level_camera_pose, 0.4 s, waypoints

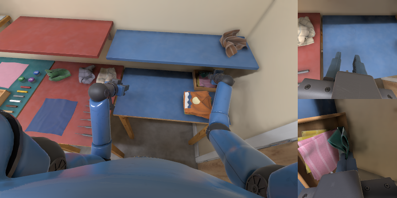R 448 686 620, 10 61 79, 7 -79 60, 4. L -139 566 424, 25 71 66, 93 0 -36, 31. Base. Camera 1585, 0 86 52, 100 0 0
R612672405510561579507421560004 L465642356525571566593500464031 B500500500

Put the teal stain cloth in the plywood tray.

R612675401509570571509429570004
